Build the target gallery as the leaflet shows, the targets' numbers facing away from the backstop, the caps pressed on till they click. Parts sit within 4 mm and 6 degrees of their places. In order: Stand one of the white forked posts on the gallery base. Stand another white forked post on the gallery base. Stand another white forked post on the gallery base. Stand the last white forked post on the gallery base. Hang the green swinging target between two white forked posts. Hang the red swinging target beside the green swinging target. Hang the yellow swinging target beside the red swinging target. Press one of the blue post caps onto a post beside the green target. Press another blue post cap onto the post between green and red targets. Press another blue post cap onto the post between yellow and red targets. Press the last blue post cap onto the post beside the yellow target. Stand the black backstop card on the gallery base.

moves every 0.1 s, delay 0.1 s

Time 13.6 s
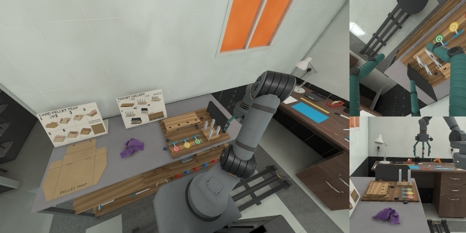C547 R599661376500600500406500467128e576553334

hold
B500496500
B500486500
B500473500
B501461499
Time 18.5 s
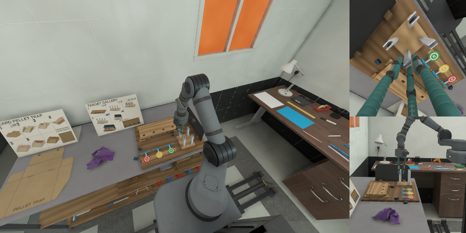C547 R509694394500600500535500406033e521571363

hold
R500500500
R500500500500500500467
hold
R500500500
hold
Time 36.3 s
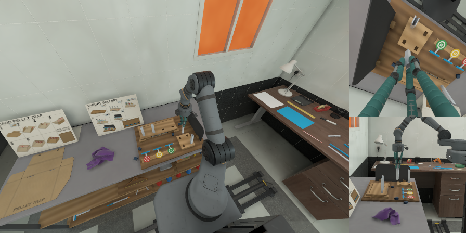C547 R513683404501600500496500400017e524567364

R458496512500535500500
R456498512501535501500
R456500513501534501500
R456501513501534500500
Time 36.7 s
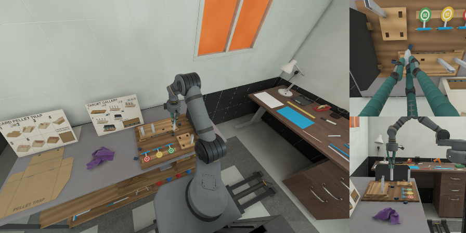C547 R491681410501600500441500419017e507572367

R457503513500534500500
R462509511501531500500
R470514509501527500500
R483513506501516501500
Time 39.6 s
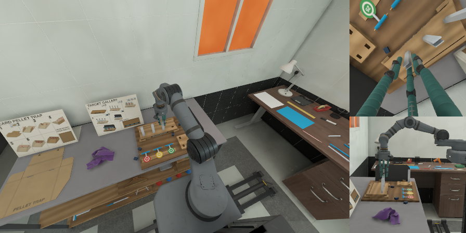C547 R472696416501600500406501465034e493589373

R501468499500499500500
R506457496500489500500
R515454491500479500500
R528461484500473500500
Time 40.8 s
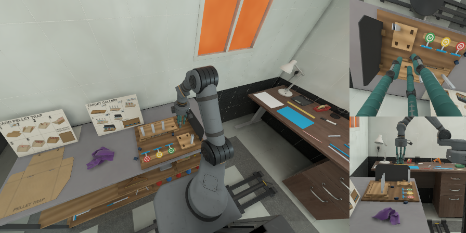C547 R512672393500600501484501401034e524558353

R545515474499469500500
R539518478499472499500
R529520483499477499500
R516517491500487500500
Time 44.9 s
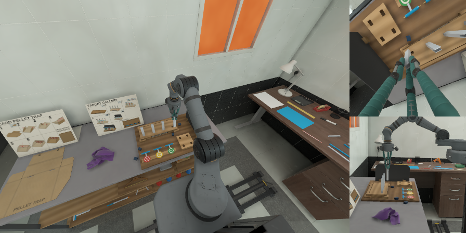C547 R496683420501600499412500452017e511579373

R497509505502505500500
hold
hold
hold
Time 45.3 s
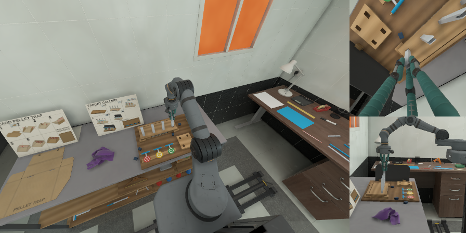C547 R493687424501600500406501465017e508584375

R499501500
hold
R500502500
R501505501
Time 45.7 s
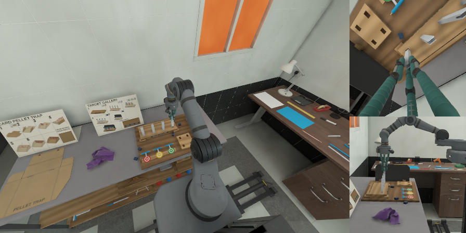C547 R493687424501600500406501465017e508584375

R501508501
R500509500
R500512500
R500515500
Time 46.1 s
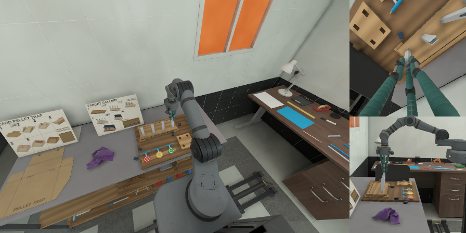C547 R493690424501600500406501465017e508586376

R500513500
R500508500
R500503500
hold
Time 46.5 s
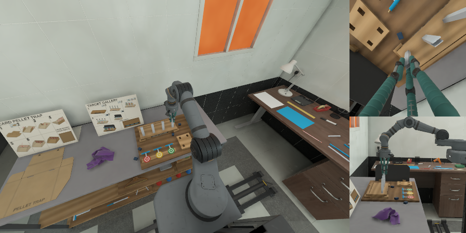C547 R493696424501600500406501465017e507589377

hold
R500501500499500500516
hold
hold
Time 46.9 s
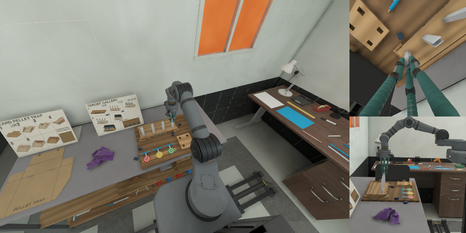C547 R493696424501600500406501465018e507589377

hold
hold
hold
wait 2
R500485500
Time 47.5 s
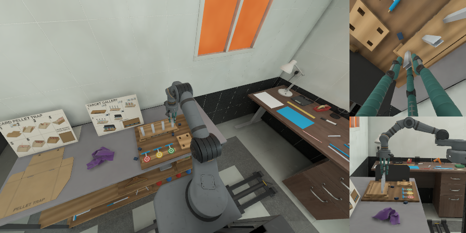C547 R493696424501600499406501465034e507590377

R500469499500502500497
R499459495500511500500
R498460488500521500500
R496477474500527500500
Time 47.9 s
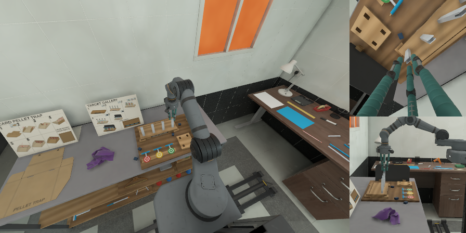C547 R492683423501600500403501476031e508578373

R494497463499530500500
R493512458499531500500
R494520460500531500500
R495525463500532500500
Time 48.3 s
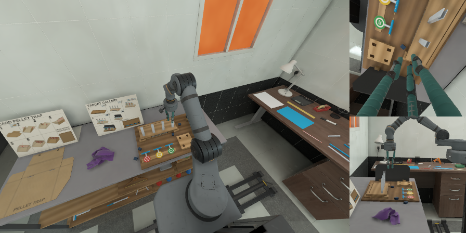C547 R490681409500600500401500515030e507570367

R496527464499532500500
R495529466499532500500
R495531467499532500500e488510499
R495532468500531500500
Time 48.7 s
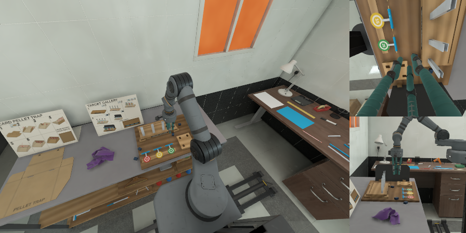C547 R488693393500600500419500559030e502570364

R497533470500531500500
R497532476500529501500
R497530482500524501500
R499522490500514500500
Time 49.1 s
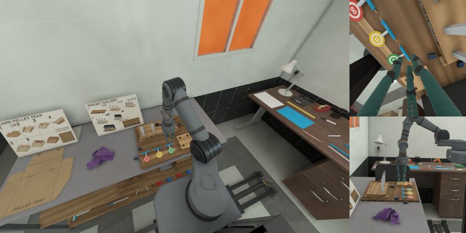C547 R486709380500600500458500591030e494579366

R500513497
R500505500
R500501500
hold
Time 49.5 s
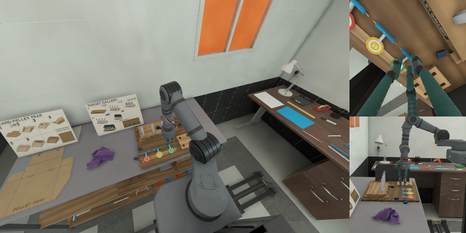C547 R486714378500600500466500594030e492582367

hold
R500509500
R500518500
R499519501
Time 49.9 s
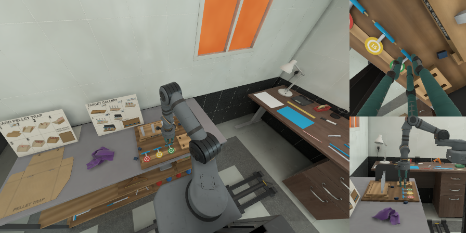C547 R486718378500600500465500594030e491586369

R499515500
R500508500
hold
hold
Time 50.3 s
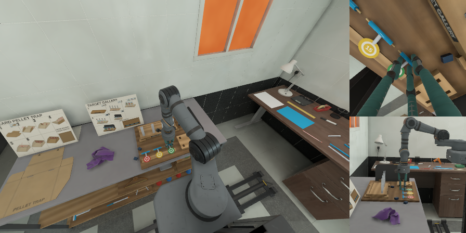C547 R486722378500600500465500594030e490590370

R500500500500500500470
hold
hold
hold
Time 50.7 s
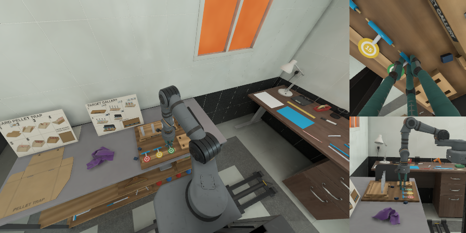C547 R486722378500600500465500594020e490590370

hold
hold
Re506500496
hold
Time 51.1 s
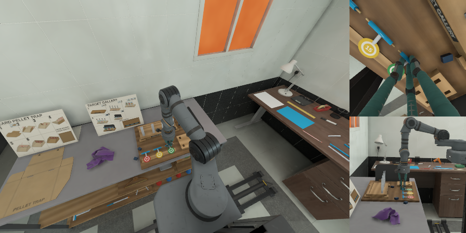C547 R486722378500600500465500594019e490590370

hold
hold
hold
hold
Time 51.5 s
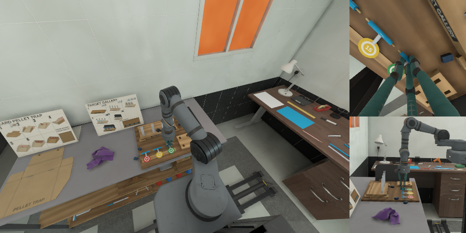C547 R486722378500600500465500594018e491590369

R496486502505498503500
R490473504510495507500
R481469507514496510500e509475476
R472471510517498513500
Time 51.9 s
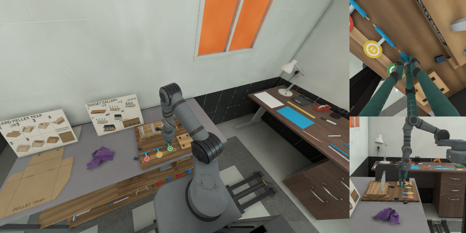C547 R483714380493599510462488592018e492584366

R468473512520499512500
R466475515523501510500
R466476516526503507500
R467476516529504506500
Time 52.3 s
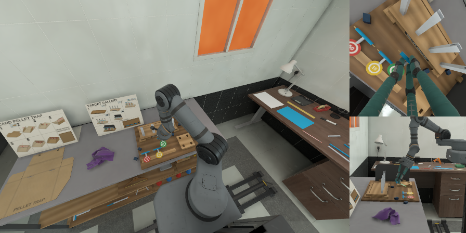C547 R468703385477589540466454582018e489579355

R467476517530504506500
R466476517529504507500
R465478518527503509500
R465481518526502510500
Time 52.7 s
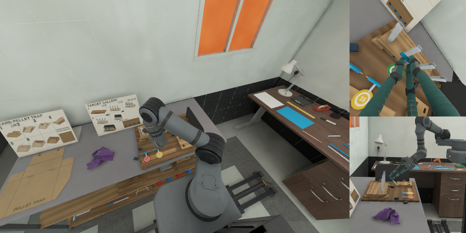C547 R454693393472562573477422558018e474586341

R469487518523501510500
R474493518520500508500
R485499514512500505500
R494503508
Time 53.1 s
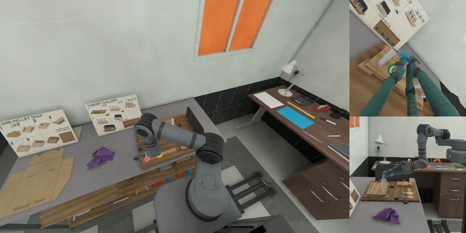C547 R442688401467533589488406531018e466603335

R499503503
hold
R500501500500500500500
hold
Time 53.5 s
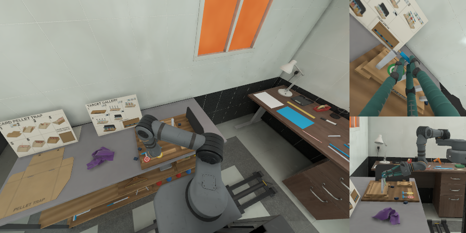C547 R441688402467531589489405529018e466606336

hold
R500504500
R500508499501500500500
R500509499
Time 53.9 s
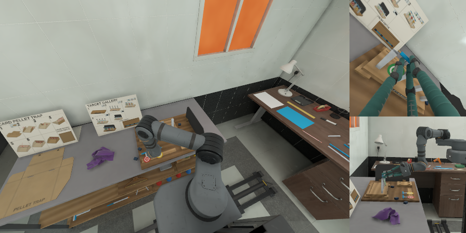C547 R441690402467531589489405529018e466607336

R499508500
R500509500
R500511500
R500510500
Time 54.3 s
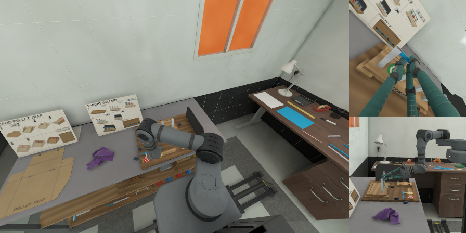C547 R441695402467530589489405528018e465613335

R500506500
R501503500
hold
hold
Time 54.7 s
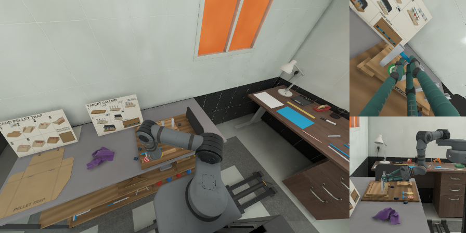C547 R441696402467530589489405528018e465615336

R500501500500500499512
hold
hold
hold
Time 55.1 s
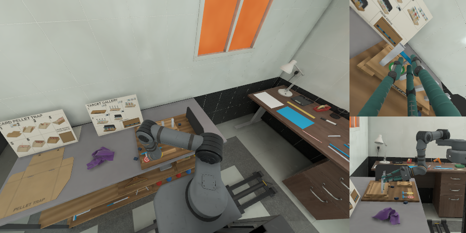C547 R441696402467530589489405528030e465615335

hold
hold
hold
hold
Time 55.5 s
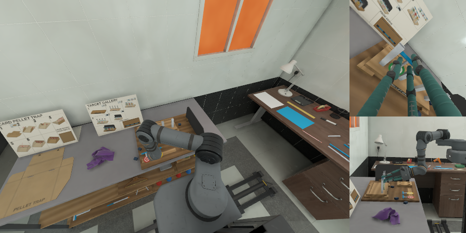C547 R441696402467530589489405528031e465615335

R504497488495500498500
R507495476490499495500
R504499470485499491500
R500505470479497488500
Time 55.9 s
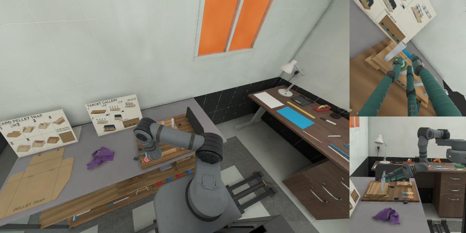C547 R443695395468541586484409537031e464608333

R497510470471493488500
R496512469466489490500
R497511470466487493500
R496509471468487496500
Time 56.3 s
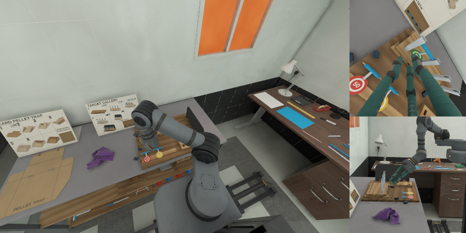C547 R441700380468579551463439570031e470582339

R496510472471490495500
R497512472474493490500
R498512476480498487500
R499509483487502488500
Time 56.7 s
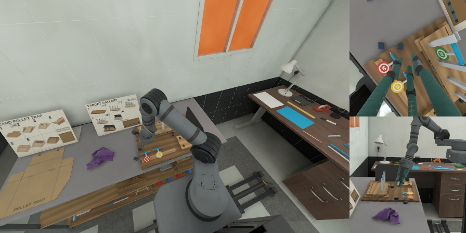C547 R439704370473595519451470582031e475578345

R497509485492504491500
R498509486493506491500
R498513485492510489500e459506502
R499516487491514488500e464513502
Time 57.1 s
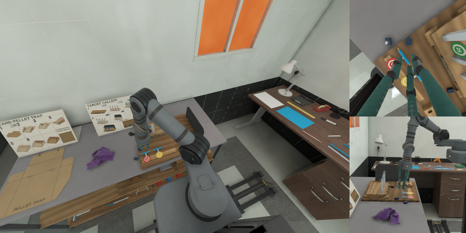C547 R439708364489599507455489588031e464579347

R500516491494511491500
R501512497498505496500
R501507500
R501503500500500500500
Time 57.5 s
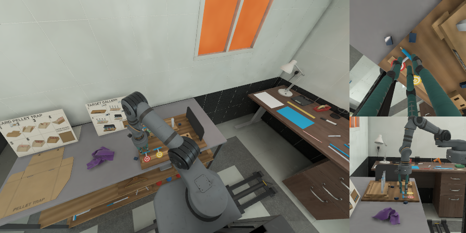C547 R439714361500600500466500594031e454584348

R499500500
hold
hold
hold
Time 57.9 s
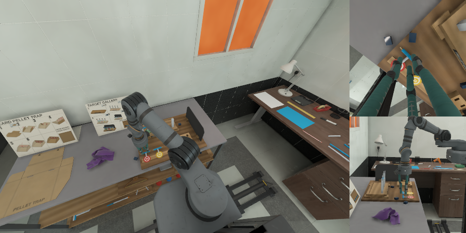C547 R439714361500600500466500594031e454584348

R500510501
R500519501
R500520501
R500515501
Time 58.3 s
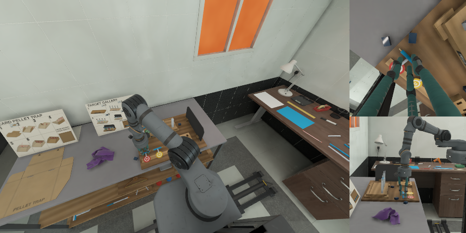C547 R439719361500600500466501594031e453588349

R501507500
hold
R500500500
R500501500500500500470
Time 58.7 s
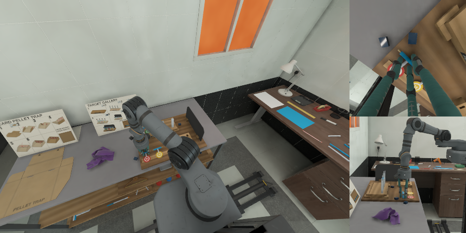C547 R439722361500600500466500594031e452591350

hold
hold
hold
hold
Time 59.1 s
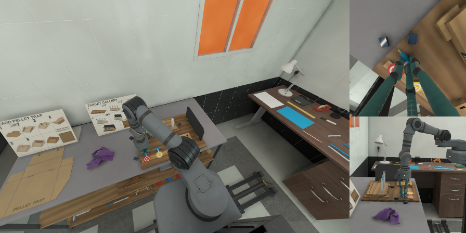C547 R439722361500600500466500594020e452592350

hold
hold
hold
R502486504503500504500
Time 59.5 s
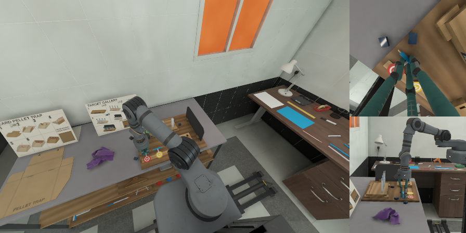C547 R439722361500600500466500594018e452592350

R505473510507501508500
R511469519511505512500
R515471527515509515500
R517474533523507511500
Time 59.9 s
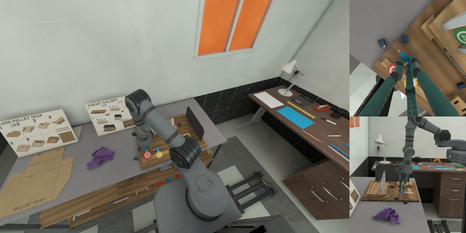C547 R443710369483597517474479594018e460579351

R519475536530503505500
R522475537532502502500
R522475537531501503500
R521477538530500504500e488536511
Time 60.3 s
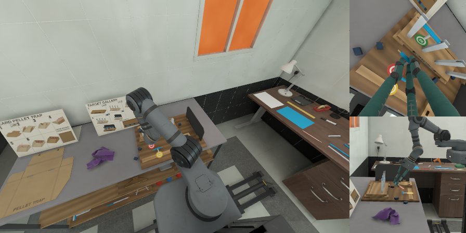C547 R452699384477580556480440577018e459582351

R519478538528499506500
R517479538528499507500
R517481538527498507500
R514487536525498506500
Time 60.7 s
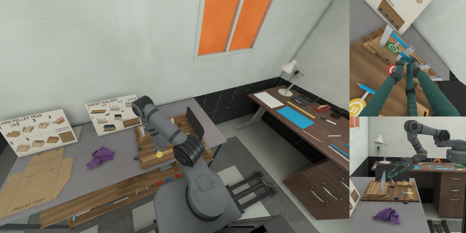C547 R459690398471554579485416552018e460596357

R509494532521499505500
R503500521513500503500
R499504509505500501500
hold
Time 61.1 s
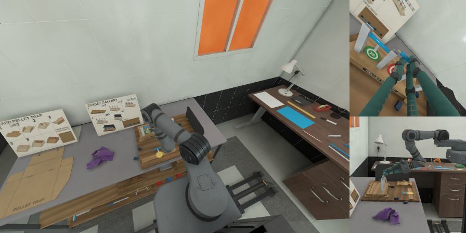C547 R462688409467531589489405529018e466612363

hold
hold
hold
R501503501
